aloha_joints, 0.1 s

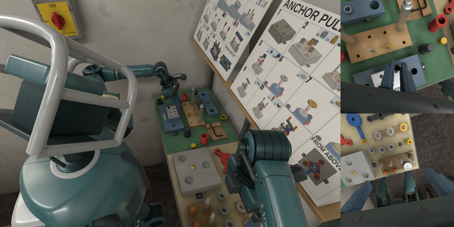R joints 116 33 -89 107 -65 98 -104, 383 -97 1122, 0 0 -100, 0 -100 0, 110. L joints 105 110 -106 114 -85 67 -24, 348 483 944, 38 -19 -91, -45 -89 0, 12. Torso joints 386. Base. Camera 202 -268 1605, 9 72 -69, 99 -16 -3
[1.828, 1.912, -1.851, 1.983, -1.490, 1.168, -0.423, 0.11, 2.022, 0.572, -1.548, 1.864, -1.127, 1.710, -1.812, 1.00, 0.386, 0.000, 0.000, 0.000]

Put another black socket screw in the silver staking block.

[1.838, 2.076, -1.820, 2.083, -1.483, 1.238, -0.488, 0.00, 2.021, 0.572, -1.549, 1.865, -1.128, 1.709, -1.812, 1.00, 0.387, 0.000, 0.000, 0.000]
